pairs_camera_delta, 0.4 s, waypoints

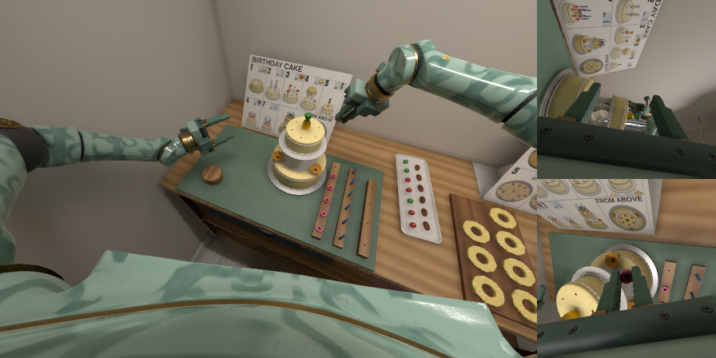R 238 -198 579, -31 23 92, 93 25 25, 17. L -138 -178 610, 85 -45 28, -1 -54 -84, 72. Base. Camera 614, 0 -54 -84

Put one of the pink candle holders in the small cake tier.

R: position x=-80 y=-30 z=-50 rotation rx=-3.1 ry=+3.8 rz=-9.9 grip=-2 | L: position x=+0 y=+0 z=+0 | base forward=+0 left=+0 turn_left=+0.0
